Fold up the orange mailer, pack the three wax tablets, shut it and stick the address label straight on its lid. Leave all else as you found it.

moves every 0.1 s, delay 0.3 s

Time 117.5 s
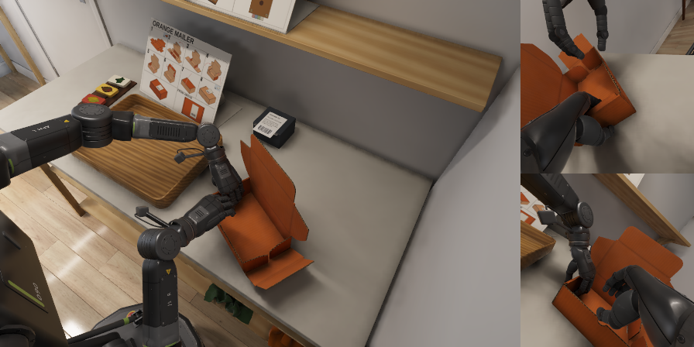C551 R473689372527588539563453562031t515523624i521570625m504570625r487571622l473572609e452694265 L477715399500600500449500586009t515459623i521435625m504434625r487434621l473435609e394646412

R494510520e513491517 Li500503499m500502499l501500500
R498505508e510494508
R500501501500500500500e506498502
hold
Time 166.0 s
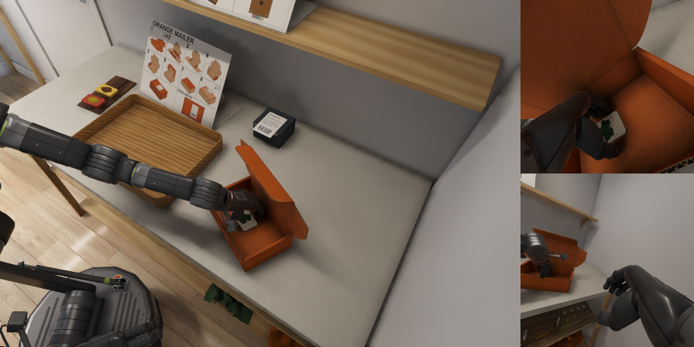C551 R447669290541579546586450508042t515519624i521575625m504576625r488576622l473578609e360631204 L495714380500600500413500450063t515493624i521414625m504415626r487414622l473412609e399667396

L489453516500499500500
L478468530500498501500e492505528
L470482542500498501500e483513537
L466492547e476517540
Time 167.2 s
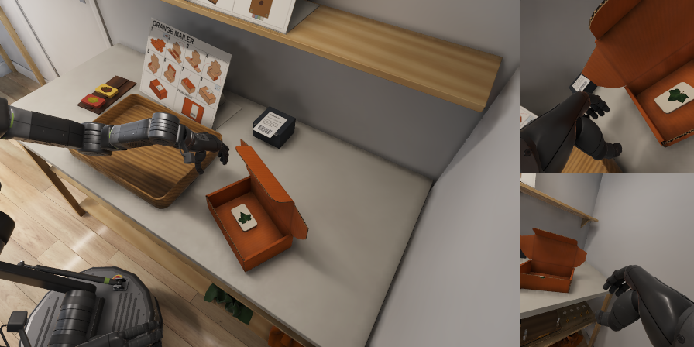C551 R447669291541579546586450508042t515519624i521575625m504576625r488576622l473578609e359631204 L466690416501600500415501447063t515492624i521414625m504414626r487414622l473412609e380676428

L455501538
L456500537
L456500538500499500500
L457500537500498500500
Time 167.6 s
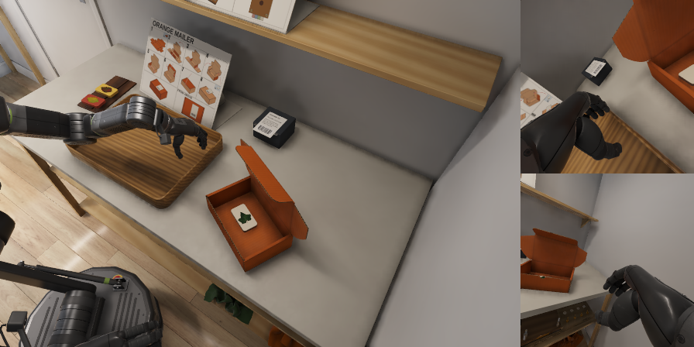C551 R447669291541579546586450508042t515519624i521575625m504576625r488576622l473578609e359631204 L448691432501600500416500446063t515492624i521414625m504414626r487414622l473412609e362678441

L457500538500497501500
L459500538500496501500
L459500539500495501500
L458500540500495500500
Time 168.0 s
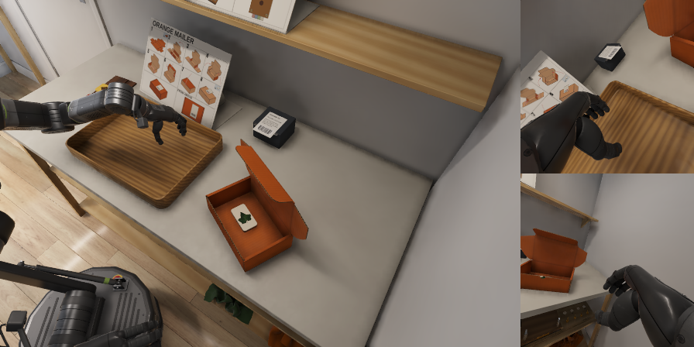C551 R447669291541579546586450508042t515519624i521575625m504576625r488576622l473578609e359631204 L429691448501600500417501444063t515492624i521414625m504414626r487414622l473412609e341675451

L459500540500495500500
L459500540501495501500
L460500541501494501500
L462500541500494501500
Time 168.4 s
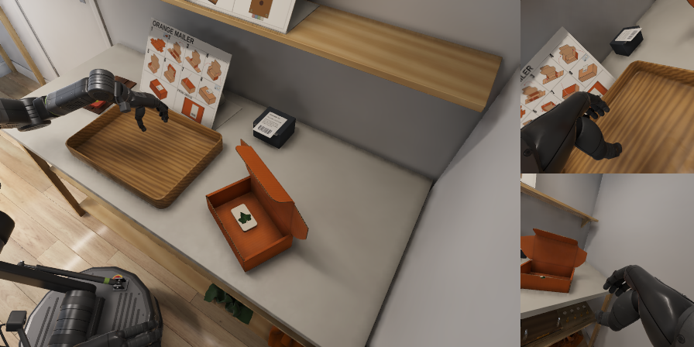C551 R447669291541579546586450508042t515519624i521575625m504576625r488576622l473578609e359631204 L412691464501600499421500439063t515492624i521414625m504414626r487414622l473412609e321672453

L462501543500494501500
L464501544500494500500
L465502545500493500500
L466501546501492501500
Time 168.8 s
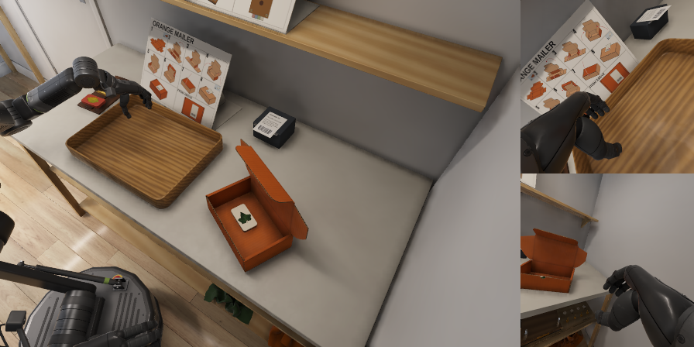C551 R446668291541579546586450508042t515519624i521575625m504576625r488576622l473578609e359631204 L395691482500600499426500433063t515492624i521414625m504414626r487414622l473412609e307672448

L465502545501492501500
L466502544500493500500
L466503542500493500500
L467502539501494500500
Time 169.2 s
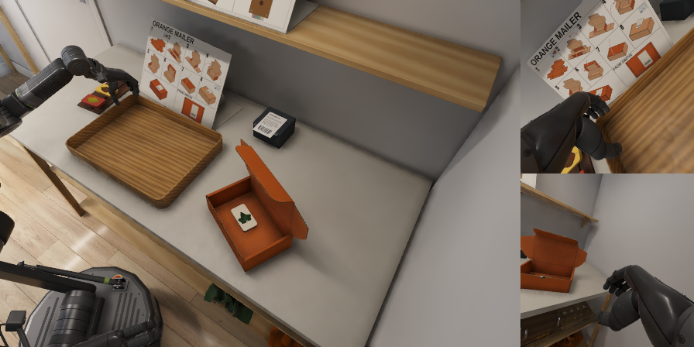C551 R446668291541579546586450508042t515519624i521575625m504576625r488576622l473578609e359631204 L379692501500600500433500425063t515492624i521414625m504414626r487414622l473412609e301671446

L469503534501495501500
L469503532501495501500
L468504532501495501500
L468504531501495500500
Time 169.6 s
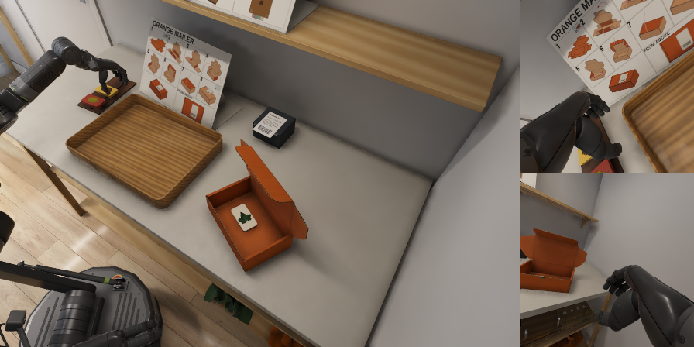C551 R446668291541579546586450508042t515519624i521575625m504576625r488576622l473578609e359631204 L365693518501600499440500420063t515492624i521414625m504414626r487414622l473412609e298669446

L468505530500494500500
L469506527500494500500
L476505521501496501500
L487502512501498501500
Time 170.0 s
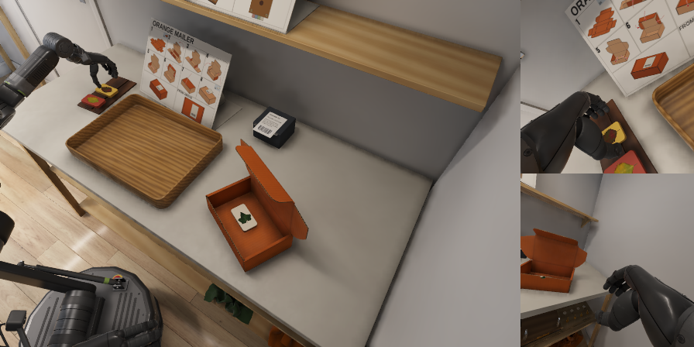C551 R446668291541579546586450508042t515519624i521575625m504576625r488576622l473578609e360631204 L351695531501600500446500416063t515492624i521414625m504414626r487414622l473412609e297666448

L496499504
hold
hold
hold
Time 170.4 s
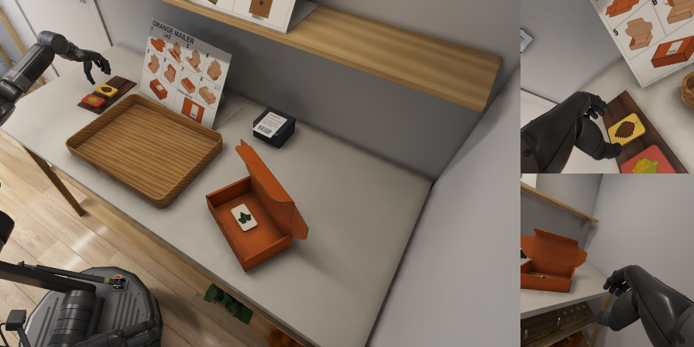C551 R446668291541579546586450508042t515519624i521575625m504576625r488576622l473578609e360631204 L342697539500600499451500413063t515492624i521414625m504414626r487414622l473412609e298664450

L503515497t500497500i500502500m500501499r500501500l500501500
L505530495t500493500i500504500m500502499
L504535496t500498500i500501500m500501500
L503529498t500501500
L501519499
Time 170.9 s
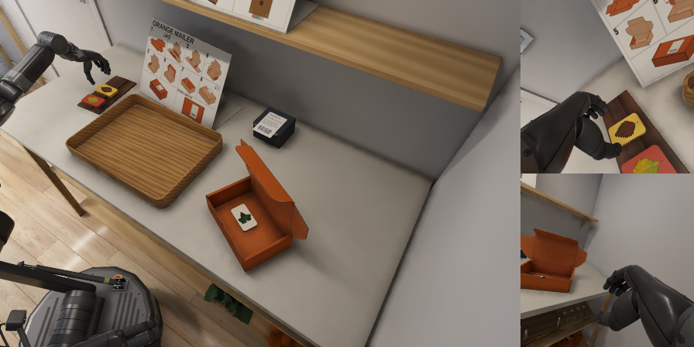C551 R446668291541579546586450508042t515519624i521575625m504576625r488576622l473578609e360631204 L342699539500600500451500413062t515492624i521415625m504415626r487414622l473412609e298665449

L501509499
L501503499m500499500
hold
Lt500501500
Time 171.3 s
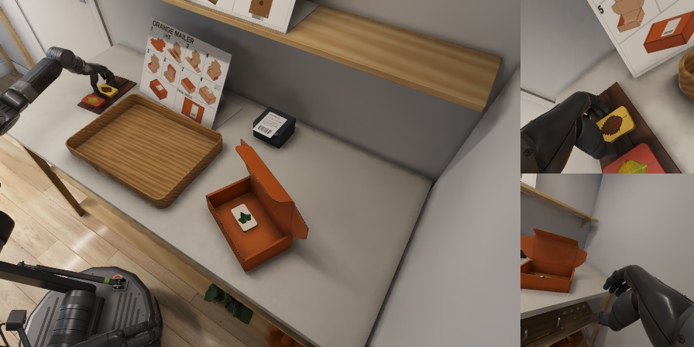C551 R446668291541579546586450508042t515519624i521575625m504576625r488576622l473578609e360631204 L343712538500600500451500413059t515490625i521416625m504416625r487415622l473413609e300669447

Lt500498500i500503500m500502500r500503500l500503500
Lt500492500i500509500m500508500r500508500l500508500
Lt500488500i500512500m500512500r500512500l500511500
Li500510500r500507500l500509500
Li500505500m500505500r500505500l500504500
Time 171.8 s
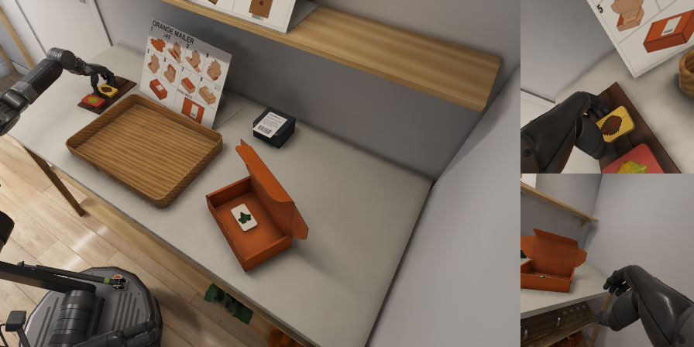C551 R446668291541579546586450508042t515519624i521575625m504576625r488576622l473578609e360631204 L344712538500600500451500413059t515490624i521416625m504417625r487415622l473414609e300669447

Lt501498500i500501500m500501500r500505500l500504500
Lt501491499i500504499m500502499
Lt501484498i500508499m500504499r500502499
L500501499t501481497r500502499
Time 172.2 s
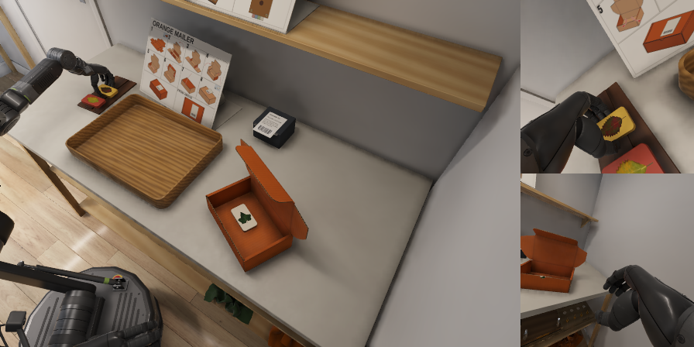C551 R446669291541579546586450508042t515519624i521575625m504576625r488576622l473578609e360631204 L344712538500600500451500413047t515487625i521425626m504425626r487425622l473425609e300669447

L500492499t501480497i500509499m500505499l500502500
L500481500t501480497i500510498m500507499l500503500
L501466500t500481497i500511498e492488506
L501461499e492486507
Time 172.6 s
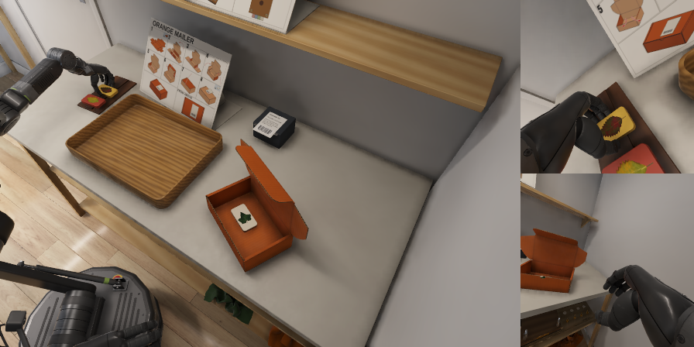C551 R446668291541579546586450508042t515519624i521575625m504576625r488576622l473578609e360631204 L344712538500600500451500413046t515486625i521426625m504426625r487426622l473428609e300669447

L501471499e495490505
hold
hold
hold
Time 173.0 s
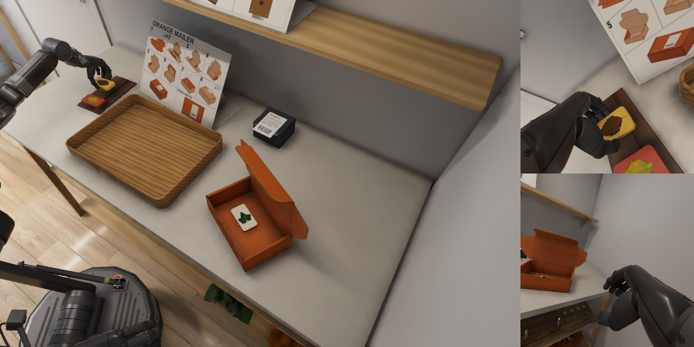C551 R446668291541579546586450508042t515519624i521575625m504576625r488576622l473578609e360631204 L343701538500600500451500413045t515486625i521426625m504426626r487426622l473430609e297666449

hold
L517494484500502500500
L534489469500505500500
L542487461500507500500
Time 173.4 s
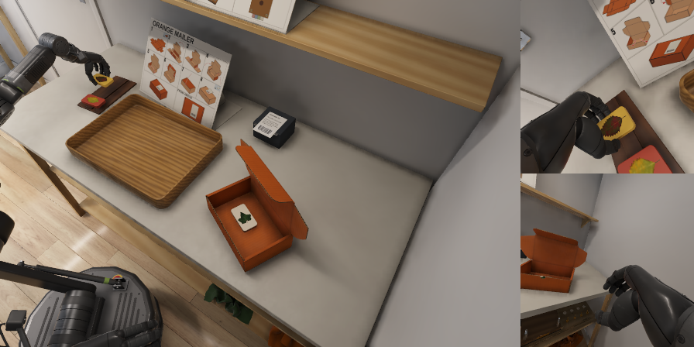C551 R446668291541579546586450508042t515519624i521575625m504576625r488576622l473578609e360631204 L343699538500600500451500413045t515486625i521426625m504426626r487426622l473430609e297665449

L541489460500507500500
L541491459500507500500
L540492459499507500500
L538494458499507500500
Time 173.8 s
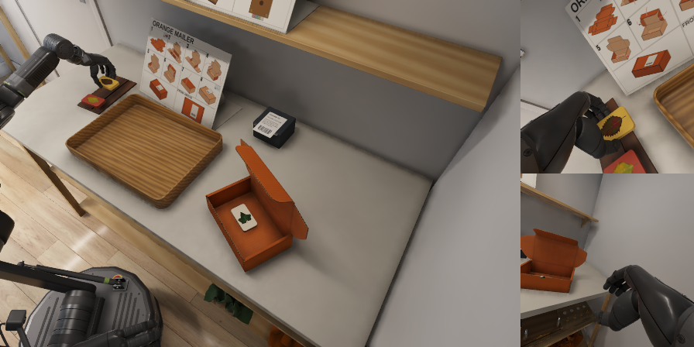C551 R446668291541579546586450508042t515519624i521575625m504576625r488576622l473578609e360631204 L354695528500600500446500416045t515486625i521426625m504426626r487426622l473430609e297667447

L537495457500507500500t499481497m501507498r501502500
L537497455500507500500
L536497455499507500500
L536497455499507500500e509502504
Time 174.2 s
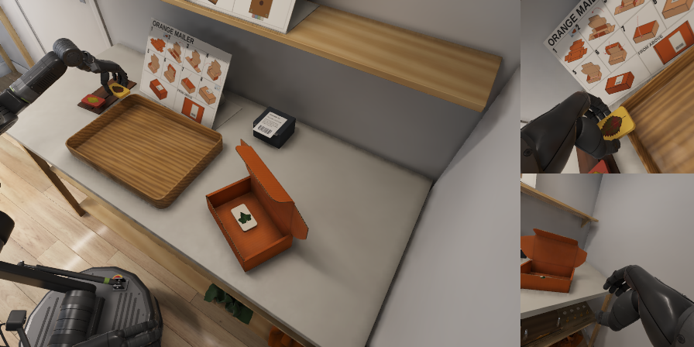C551 R446668291541579546586450508042t515519624i521575625m504576625r488576622l473578609e360631204 L371692511500600500438500422045t515486625i521426625m504426626r487426622l473430609e299670446

L536497456499507500500e512501506
L537498456500507500500e516502507
L539499457500506499500e521502509
L540499459500506500500
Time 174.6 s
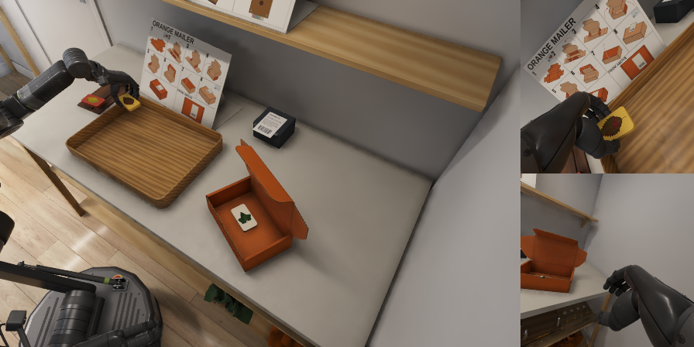C551 R446668291541579546586450508042t515519624i521575625m504576625r488576622l473578609e359631204 L386691492500600500430500428045t515486625i521426625m504426626r488426622l473430609e302672446

L540499460499506500500
L541499460499505500500
L541499461499505500500
L542499462500505500500
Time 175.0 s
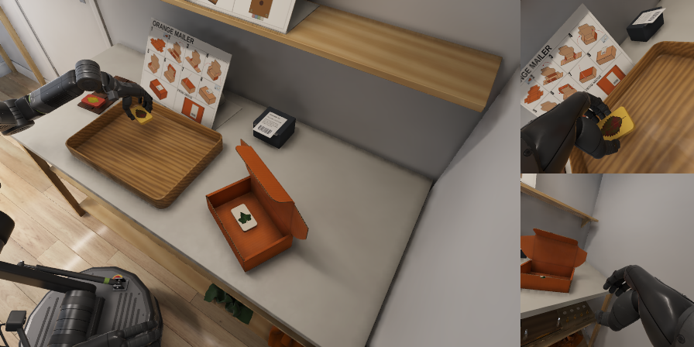C551 R446669291541579546586450508042t515519624i521575625m504576625r488576622l473578609e359631204 L401691474500600500424500435045t515486625i521426625m504426626r488426622l473430609e310672450

L542499462500505499500
L543499462500504499500
L542499462500503500500
L543499462
